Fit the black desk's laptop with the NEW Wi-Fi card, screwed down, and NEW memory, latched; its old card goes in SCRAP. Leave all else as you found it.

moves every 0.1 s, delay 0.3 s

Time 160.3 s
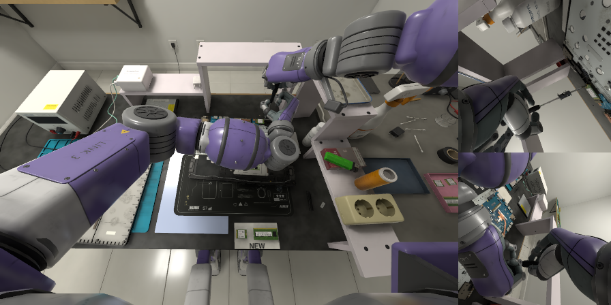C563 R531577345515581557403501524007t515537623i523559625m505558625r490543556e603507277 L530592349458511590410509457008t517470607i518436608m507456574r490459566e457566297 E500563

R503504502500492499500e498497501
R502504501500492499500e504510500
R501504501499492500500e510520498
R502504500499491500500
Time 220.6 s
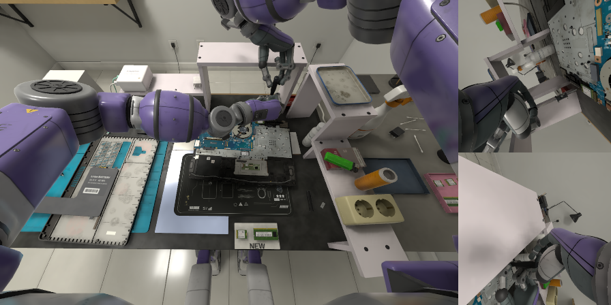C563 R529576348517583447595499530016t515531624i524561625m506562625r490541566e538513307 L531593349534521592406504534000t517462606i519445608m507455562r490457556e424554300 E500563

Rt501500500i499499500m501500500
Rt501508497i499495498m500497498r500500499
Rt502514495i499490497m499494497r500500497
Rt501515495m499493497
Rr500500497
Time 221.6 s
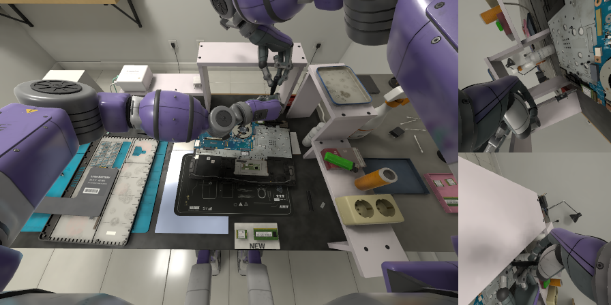C563 R529576348517583447595499530007t515535624i525557625m506558625r490541562e537514307 L531593349534521592406504534000t517462606i519445608m507455562r490457556e424554300 E500563

R499504499499490500500t503519493i497490497m500491496 Lt501502500i500498500
R498503499500479500500t503520492i497489496r500501498 Lt500506500i499494500m500501502r500501502
R497503497500468500500r500501498e515476496 L501497501t501506501i499492499m500501506r500501505
R496504496499458500500m499490495 L501495500t500504500i499494499m500502507r500501505
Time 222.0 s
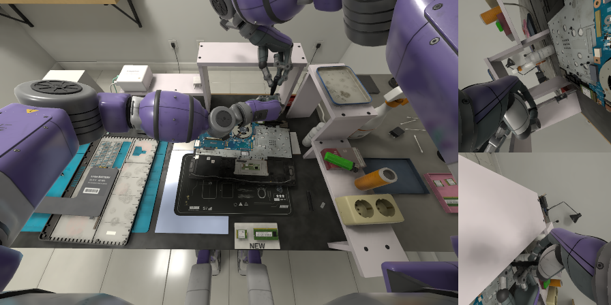C563 R529577348519583447595499532007t514536624i524556625m506558625r490542558e537514307 L531594349534521592406504534000t517464606i519443608m507455562r490457556e424554300 E500563

R497504495499453499500e531482495 L500496500i500498500m500501507r500501505
R497504494499452499500e539490495 Lm500500506r500501505
R498503494499452500500e541489492 Lr500501504
R499503494499452500500e543489489 Lr500501503
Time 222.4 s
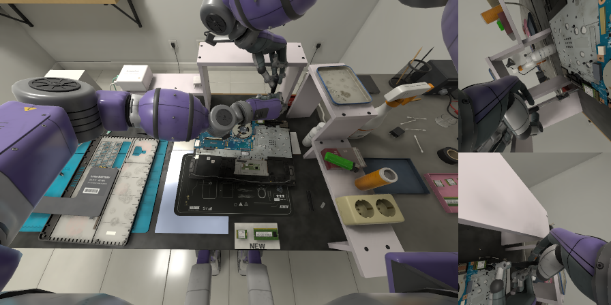C563 R528576348543582463567498575006t515536623i524556625m506558625r490543556e543504305 L531592349534521592406504534008t517470606i518436607m507457569r490458560e425553301 E500563

R501504494499453500500e550497487
R502504493499453500500e558505483
R503504493499452500500e563514478
R504504494499453499500e565522472 L501500500
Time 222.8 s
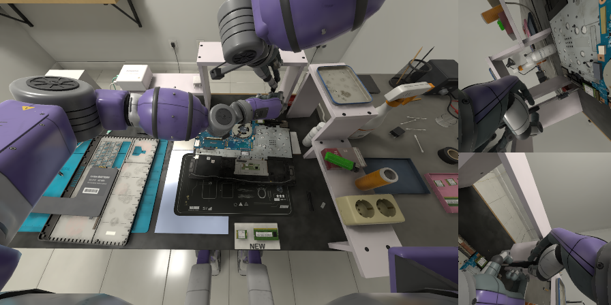C563 R528576347558581501501498600006t515537623i524556625m505558625r490543555e560499302 L531592349534521592406504534008t517470606i518436608m507457574r490459565e424553301 E500563

R505504495499451499500e565524464
R506504496499452500500e556520460
R506505497499454500500e541514464
R505505498499457499500
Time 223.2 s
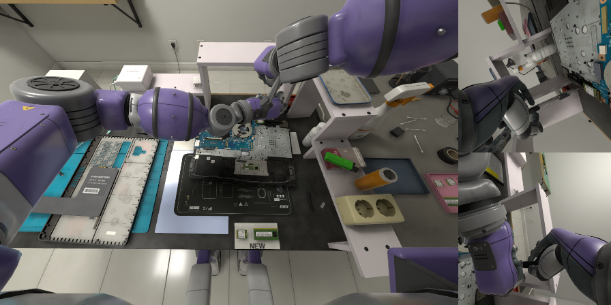C563 R528576346545581538436499577006t515537623i524556625m505558625r490543555e586504292 L531592349534521592406504534008t517470606i518436608m507457574r490460566e424553301 E500563

R504504500500469500500
R504503502500483501500
R502504501499490500500
R502504501499492500500e489482503
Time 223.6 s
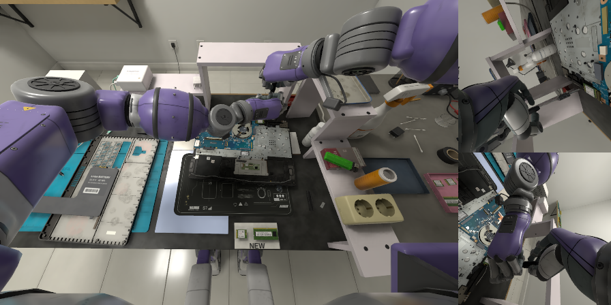C563 R529577346513581557402501522006t514537623i524556625m505558625r490543555e603507278 L531592350534521592406504534008t517470606i518436608m507457574r490460566e424553301 E500563

R503504501500493499500e496494501
R503504502500493499500e504506499
R502504501500493500500e510518498
R502504500499492500500e515528496
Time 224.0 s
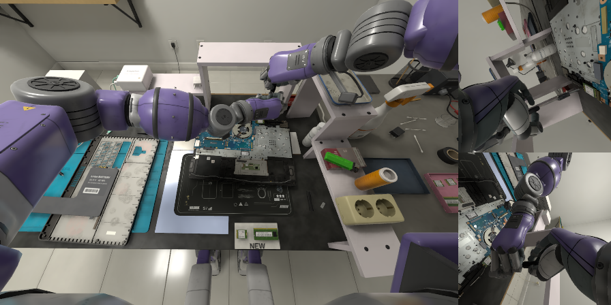C563 R529576346504581559400500506006t514537623i524556625m505559625r490543555e600498277 L531592349534521592406504534008t517470606i518436608m507457574r490460566e425553301 E500563

R503503501499492500500
R502503501500492500500
R502504501500493500500
R502504500500492499500
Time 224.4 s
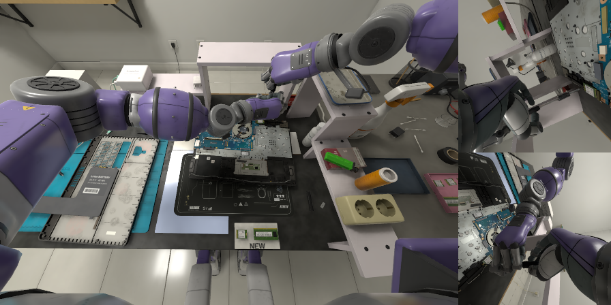C563 R529576346497581559400500495006t514537623i524556625m505559625r490543555e604504276 L531592349534521592406504534008t517470606i518436608m507457574r490460566e424553301 E500563

R503504501499485499500t502518493m500489494
R504504501499474499500
R505504502499467499500e493523513
R504504503500461500500e483516523
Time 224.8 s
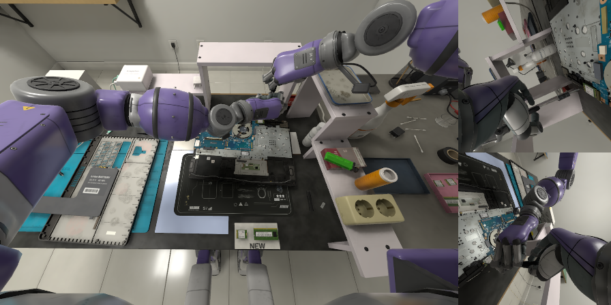C563 R530576346490581558402501482006t514537623i524556625m505559625r490543555e607512275 L531592349534521592406504534008t517470606i518436608m507457574r490460566e424553301 E500563

R503504504500455500500e471513534
R502503505500452499500e460517541
R501503506499453499500e451521542
R501503505499462499500
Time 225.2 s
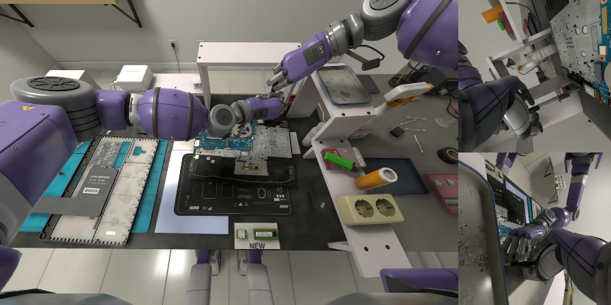C563 R531576346463581546423502436006t514536623i524556625m505558625r490543555e604521280 L531592349534521592406504534008t517470606i518436608m507457574r490460566e424553301 E500563

R500503503500471499500
R499503501500484499500
hold
hold
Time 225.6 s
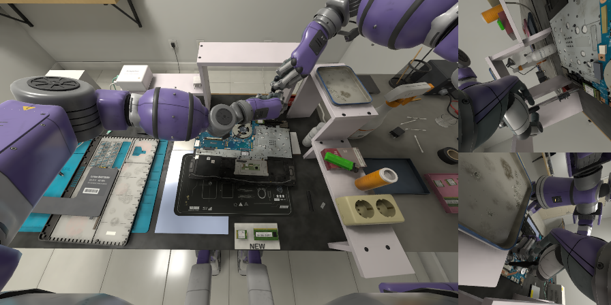C563 R531576347444582515476502403006t514536623i524556625m505558625r490543555e586528296 L531592349534521592406504534008t517470606i518436608m507457574r490460566e424553300 E500563

hold
hold
Lt500496501i500505500
R501503500
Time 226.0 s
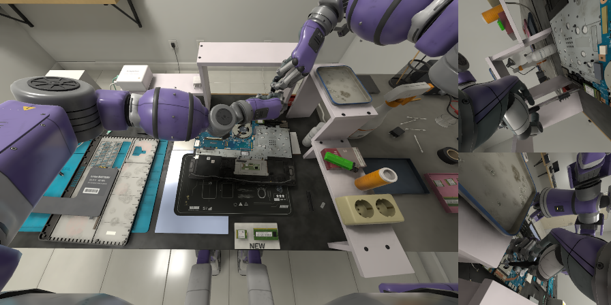C563 R530576347443582510485502401006t514536623i524556625m505558625r490543555e580528299 L531592349534521592406504534008t517470606i518436608m507457574r490460566e424553301 E500563

Lt500496500i500505500
Li500505500
Lt500498500i500505500
Lt500498500i500505500
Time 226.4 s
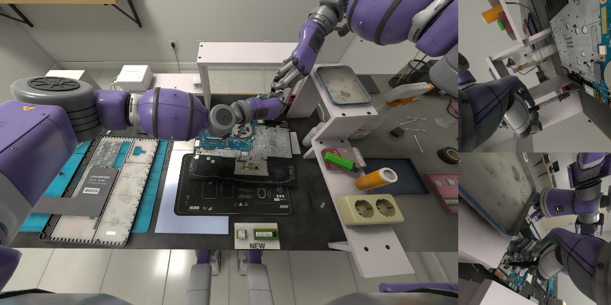C563 R531576347444582510485502401006t514536623i524556625m505558625r490543555e580528299 L531592349534521592406504534003t517467607i518440608m507457574r490460566e424553301 E500563

Lt500502500i500501499
Lt501492494i502510493m500500499r500500499
Lt503480487i505519485m500500497r500500497
Lt504473480i506525478
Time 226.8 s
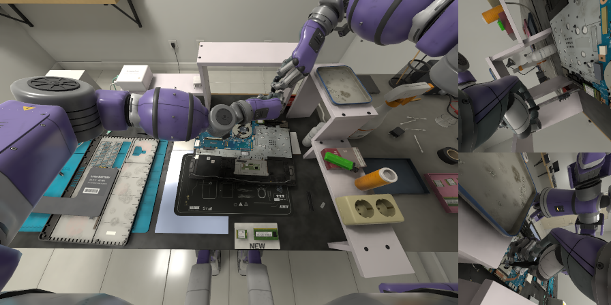C563 R531576347444582510485502401006t514536623i524556625m505558625r490543555e580528299 L531592349534521592406504534000t517465607i518444609m507457574r490460566e424553301 E500563

Lt504475482m500500497r500500497
Lt504474482i506526478m500500497r500500497
R500503501 Lm500500497
Lm500500497r500500497
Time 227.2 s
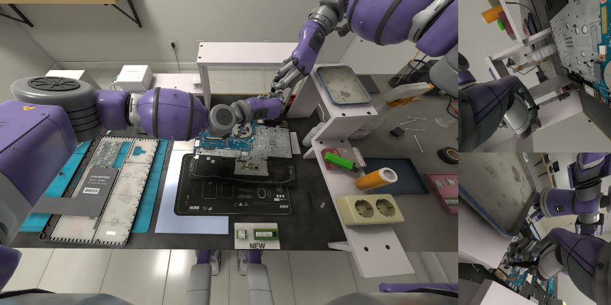C563 R531576347444582510485502401006t514536623i524556625m505558625r490543555e580528299 L531592350534521592406504534000t518463605i519445607m507457571r490460563e424553301 E500563

hold
Lt504475481i506527476m500500497r500499497
hold
hold
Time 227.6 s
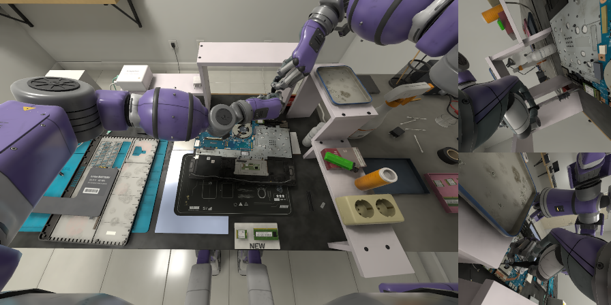C563 R531576347444582510485502401006t514536623i524556625m505558625r490543555e580528299 L531592350534521592406504534000t518462605i519445608m507456567r490460559e424553301 E500563

Lm500499498r500499499
hold
hold
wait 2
R499501500
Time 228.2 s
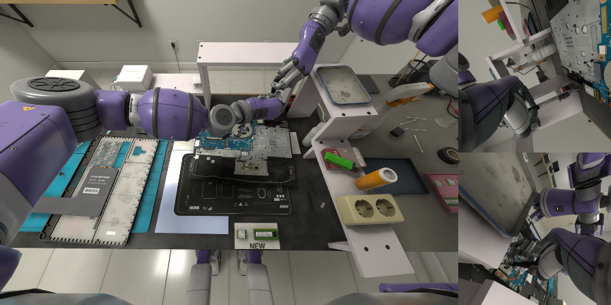C563 R531576347444582510485502401006t514536623i524556625m505558625r490543555e580528299 L531592350534521592406504534000t518462605i519445608m507456563r490458556e424553300 E500563

R499500500
R499499501 L500500500
L500499500
R499498500 L500498500
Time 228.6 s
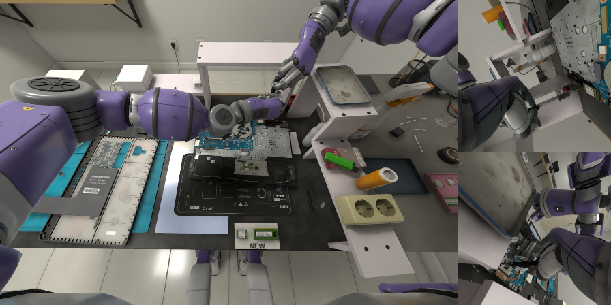C563 R531576347444582510485502401006t515536623i524556625m505558625r490543555e580528299 L531592349534521592406504534000t518462605i519445608m507455563r490458556e424553300 E500563

hold
hold
hold
hold
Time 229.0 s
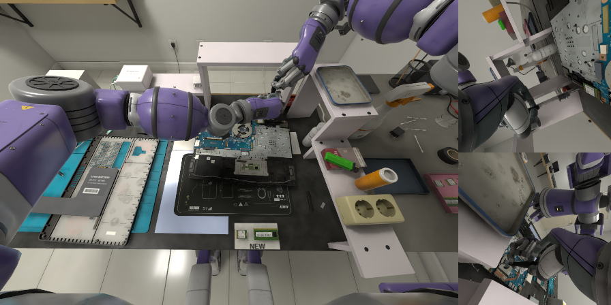C563 R531576347444582510485502401006t515536623i524556625m505558625r490543555e580528299 L531591349534521592406504534000t518462605i519445608m507455563r490458556e424553300 E500563

hold
hold
L501499500
R500499500
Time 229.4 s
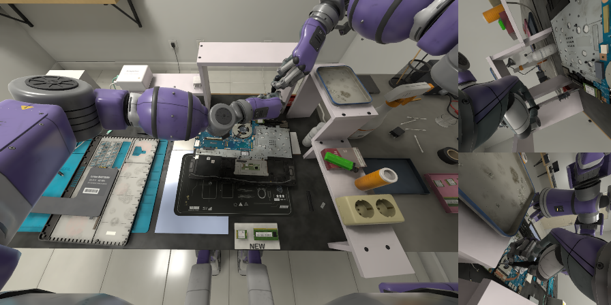C563 R531576347444582510485502401006t515536623i524556625m505558625r490543555e580528299 L531591349534521592406504534000t518462605i519445608m507455563r490458556e424553301 E500563

R500497500t501517494m500488494 L500498500
R499497500 L500497500
R499496500 L500496500
R499496500 L500496500
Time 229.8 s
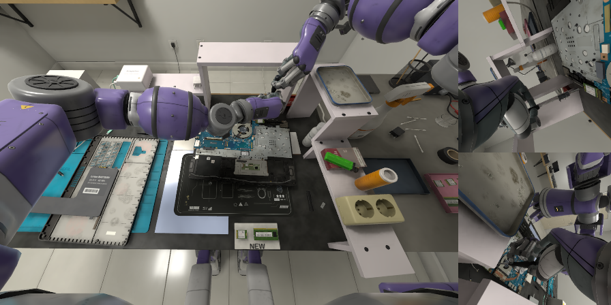C563 R531575347444582510485502401006t515536623i524556625m505558625r490543555e580528299 L531591349534521592406504534000t518462605i519445608m507455563r490458556e424553301 E500563

R499496500 L500495500
R499495500 L500495500t504476482i507527475m500499499r500499499
R500495500 L500495500
R500495500 L501495500
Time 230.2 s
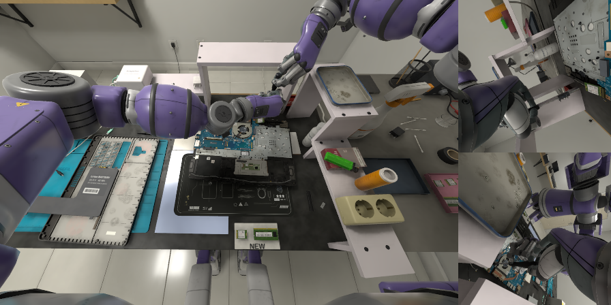C563 R531574347444582510485502401006t515536623i524556625m506558625r490543555e580527299 L531590349534521592406504534000t518462605i519445608m507455563r490458556e424551301 E500563

hold
hold
hold
hold
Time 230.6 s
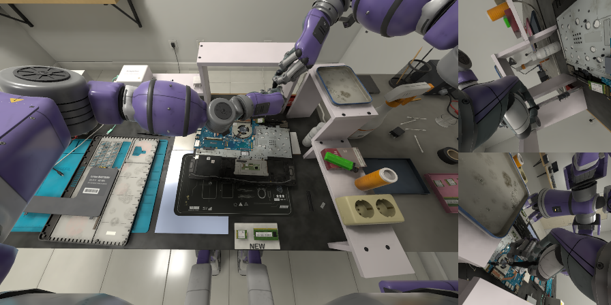C563 R531571347444582510485502401006t515536623i524556625m506558625r490543555e581526299 L531587349534521592406504534000t517462605i519445608m507455562r490457555e424549302 E500563

hold
Lt502487492i504516489
Lt501500500i500501500
Lt500501500i500499500
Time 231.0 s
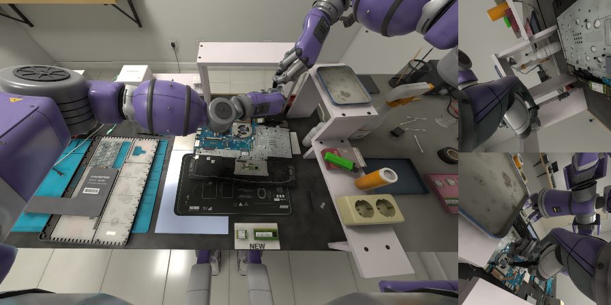C563 R531571347444582510485502401006t515536623i524556625m506558625r490543555e581526299 L531587349534521592406504534000t517462605i519445608m507455562r490457555e424549302 E500563

Lt500501500i500498500
Lt500501499i500498499
Lt500502500i500497500
Lt500507501i499493500m500501504r500502504
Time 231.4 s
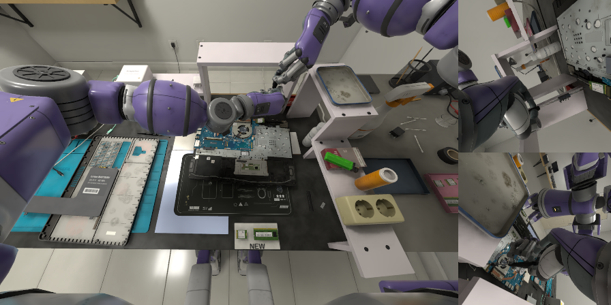C563 R531571347444582510485502401006t515536624i524556625m506558625r490543555e581526299 L531587349534521592406504534000t517464606i519444608m507455562r490457555e424549302 E500563

Lt500507502m500501506r500503506
Lt500506501m500500506r500503507
Lm499500506r500501506
Rt500512497i499494498m500492496 Lt500499500m499501505r500500504
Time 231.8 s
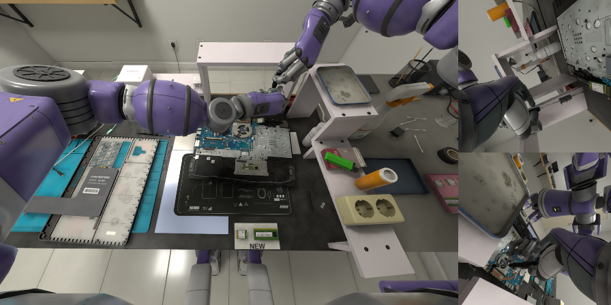C563 R531571347444582510485502401006t514536624i524556625m506558625r490543555e581526299 L531587349534521592406504534007t517469606i518438608m507455564r490458558e424549302 E500563

Lm500501504
Rt500512496 Lm500501503r500500501
Lm500500502r500500501
R500500500500505500500
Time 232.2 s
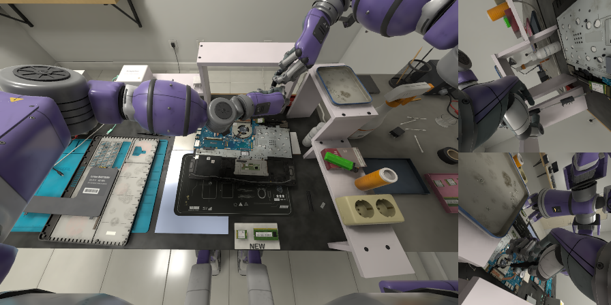C563 R530571347444582510485502401006t514535624i524555625m506558625r490543555e581526299 L531587349534521592406504534011t517472607i518436608m506456572r490460565e424549302 E500563

R500500499500512500500
R500500497500522501500e531497481 Lt500499499
R499500496500532501500
R498500495501540501500t500515495m500491495
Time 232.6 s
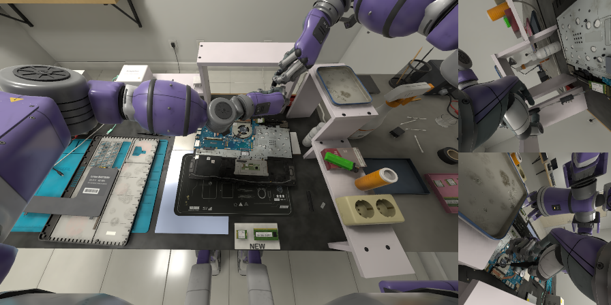C563 R531571347445582513479502402006t514535624i524555625m506558625r490543555e582526298 L531587349534521592406504534010t517471607i518436608m506457574r490460566e424549302 E500563

R497500495501546501500t501517494i498493497m500490495e543494459
R496500496500546501500t501519493i498491497m499489494
R496499497500542502500m499489494
R496500497501539502500t501520493m499488494e515482479
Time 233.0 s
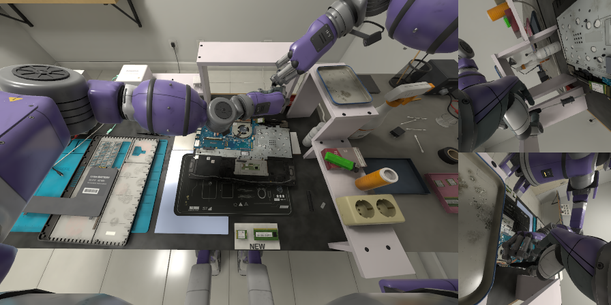C563 R530572346458582539434502425006t514535624i524555625m506558625r490543555e597526287 L531587349534521592406504534009t517471606i518436608m506457574r490460566e424549302 E500563

R496499498501532501500e506476488 Le500500500
R496498498500525501500e500477495 Lt500499500
R496500499500522501500e497478499
R497500500500521501500e494479502
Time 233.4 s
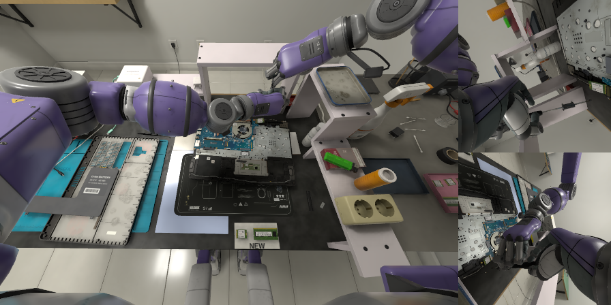C563 R530572346488581557403502477005t514536624i524554625m505557624r490543555e608521274 L531588350534521592406504534009t517470606i518436608m506457574r490460566e424550302 E500563

R497499499500522501500
R497500500500525501500
R497499502500528501500t502517494i497493497m501489495
R497500503500531501500
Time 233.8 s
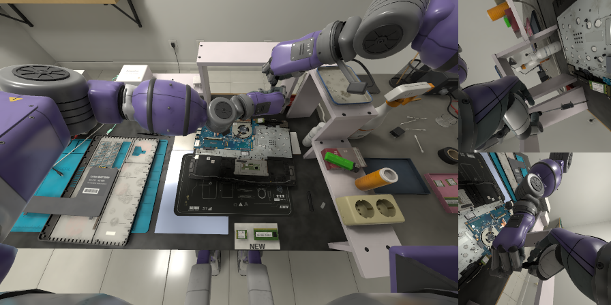C563 R529571346506581558400501510004t514536624i524554625m505557624r490543555e607510274 L531587349534521592406504534008t517470606i518436608m506457574r490460566e424549302 E500563

R496499503501538500500t502514495i498494497m500490495
R495499504501544500500t502515495e462498538
R495499505501548501500t502518493i498493497m499489494e451493541
R496499505501549501500t502520492i498491497m500488494e444497539
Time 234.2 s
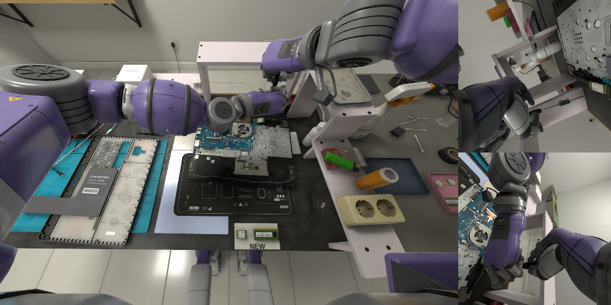C563 R529571346530581550414500551005t514536624i523554625m506558625r490543555e603512279 L531587349534521592406504534008t517470606i518436608m506457574r490460566e424549302 E500563

R498500504500547500500e446501532
R499500504500543500500e452505525
R499500503500534500500e462503516
R499499503500525500500e471493509 L500499500
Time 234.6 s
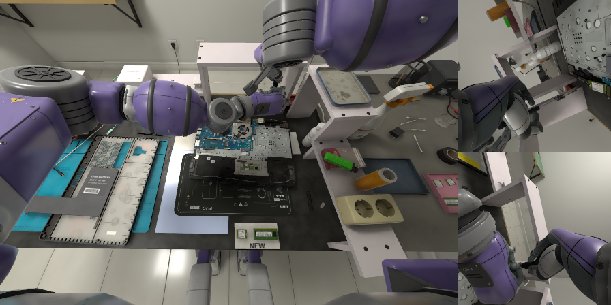C563 R528572347554582520468498595005t514536624i524554625m506558624r490543555e584512295 L531588350534521592406504534008t517470606i518436608m506457574r490460566e424550302 E500563

R500501501500514499500t502514495i498494497m499490495
Rt501512496i498495498m499491496
R501500500 Li500501499
Rt502513496
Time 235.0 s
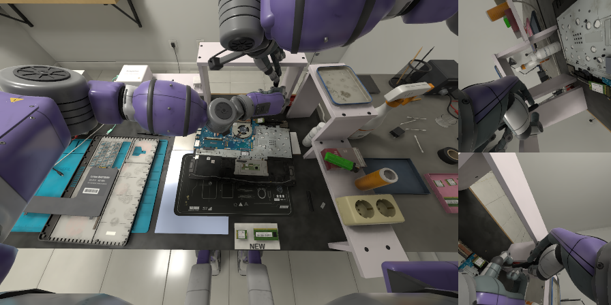C563 R528571347557582495511498599005t514536624i524554625m506558624r490543555e568512303 L531587349534521592406504534008t517470606i518436608m506457574r490460566e424549302 E500563

hold
Li500501500
hold
hold
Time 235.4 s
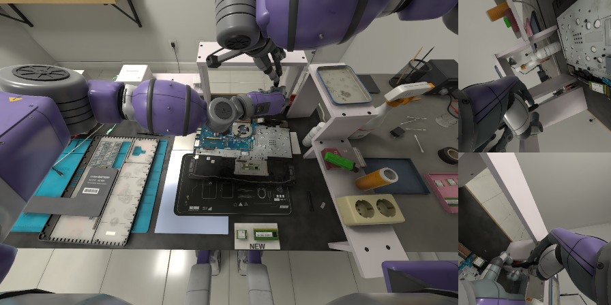C563 R528571347557582493515498599005t514536624i524555625m505557625r490543555e566511303 L531587349534521592406504534008t517469606i518436608m506457574r490460566e424549302 E500563

R501499500499500504500 Lt500496501
R501499500498500508500 Lt500495500i500500499
R502499500497500509500 Lt500496500i500500499
R501499501498500508500e510498496 Li500499500
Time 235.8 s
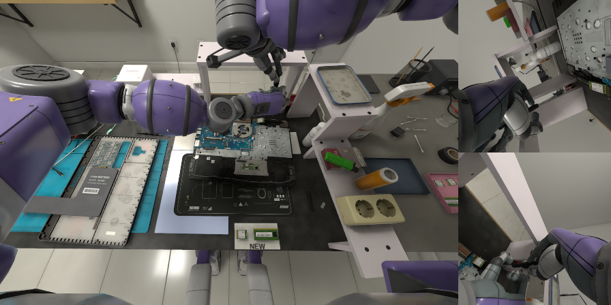C563 R528571347557582493515498599005t514536624i524555625m505557625r490543555e566511303 L531587349534521592406504534008t517469606i518436608m506457574r490460566e424549302 E500563

R500499501499500505500 Lt500499500
R500499500 Lt500499500
Rt501514495 Lt500499500
Lt500499500
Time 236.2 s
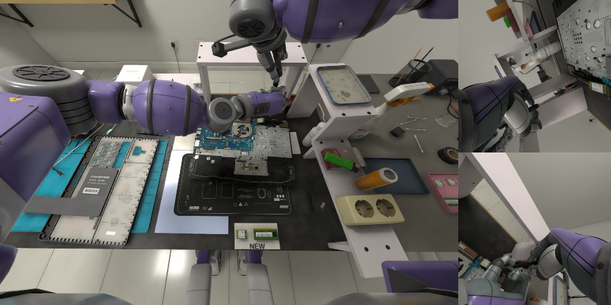C563 R528571347546588490515503599005t515536624i524555625m505557624r490543555e571512302 L531587349534521592406504534003t517465606i518436607m506457574r490460566e424549302 E500563

Lt500499500
Lt500499500
hold
Lt500499500
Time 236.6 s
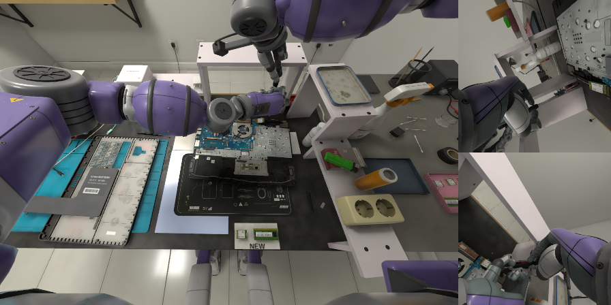C563 R528571347546588490515503599005t514536624i524555625m505557624r490543555e572511301 L531587349534521592406504534003t517464606i518435608m506457574r490460566e424549302 E500563

Lt500501499i500502499
Lt501492494i502511495m500500498r500500498
Lt500499500i500505500m500499500r500500501
Li500503502m500500501r500500501
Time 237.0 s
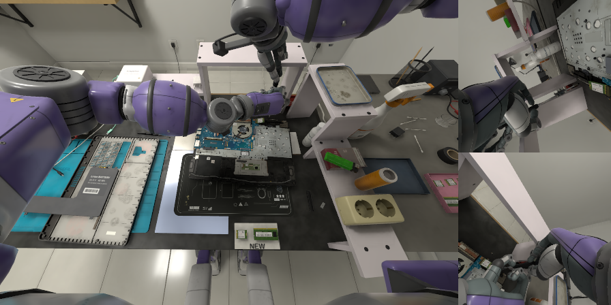C563 R528571347546588490515503599005t514536624i524555625m505557624r490543555e572511301 L531587349534521592406504534002t517463606i518435608m506457574r490460566e424549302 E500563

Lt501496498i501506498m500501500r500499500
Lt502485489i503516489m500500497r500500497
Lt504476481i506523481m500500497
Lm500500497r500500497
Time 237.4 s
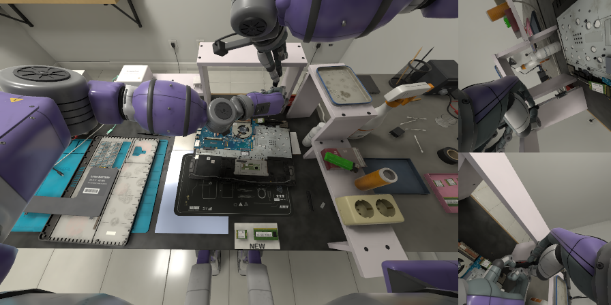C563 R528571347546588490515503599005t514536624i524555625m505557624r490543555e572511301 L531587349534521592406504534000t518461606i518441608m506456574r490460566e424549302 E500563

Lt504475481i505525481m500500497r500500497
Lm500500497r500500497
Lm500500497r500500497
Li506525480m500500497r500499497
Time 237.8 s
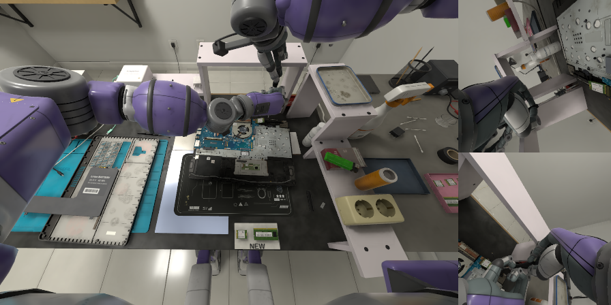C563 R528571347546588490515503599005t515536624i524555625m505557625r490543555e572511301 L531587349534521592406504534000t518460604i519441607m506457570r490460563e424549302 E500563

hold
Lm500500497r500499498
hold
Li506526479m500499498r500499498
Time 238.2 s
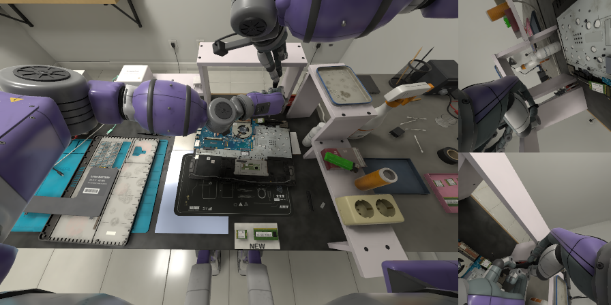C563 R528571347546588490515503599005t515536624i524555625m505557625r490543555e572511301 L531587349534521592406504534000t518459605i518441608m506457566r490459559e424549302 E500563

hold
Rt500514495
Rt500510497i499495498m500494497
Rt500503499i500498499m500498499
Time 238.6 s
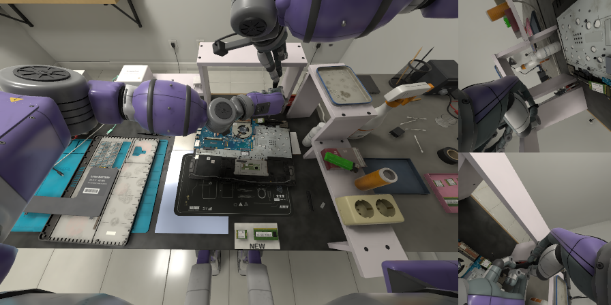C563 R528571347546588490515503599005t515536624i524555625m505557625r490543555e572511301 L531587349534521592406504534000t519459605i519441608m506456564r490458556e424549302 E500563

Rt500499500i500501500m500501500
Rt500499500i500502500m500501500
Rt500498500i499502500m500502500
Rt500498500i500503500m500502500
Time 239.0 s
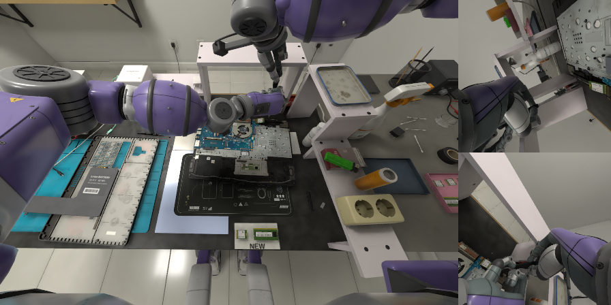C563 R528571347546588490515503599006t515536624i524555625m505558625r490543555e572511301 L531587349534521592406504534000t519459605i519441608m506456563r490458556e424549302 E500563

Rt500495500i500508500m500506500r500499502
Rt500490500i500513500m500510500r500499505
Rt500492500i500510500m501508500r500497506
Rr500498506
